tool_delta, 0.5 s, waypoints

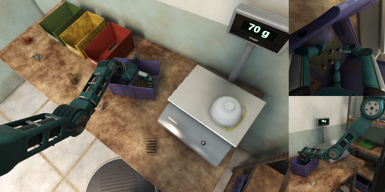R -88 768 461, 67 73 -16, 16 -35 -92, 56, tips 0 -40 152, 23 13 149, -37 21 152. Camera 801, -12 88 45, 99 13 0

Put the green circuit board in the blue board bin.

R497500502500500500516t500496500i516508503m498501500
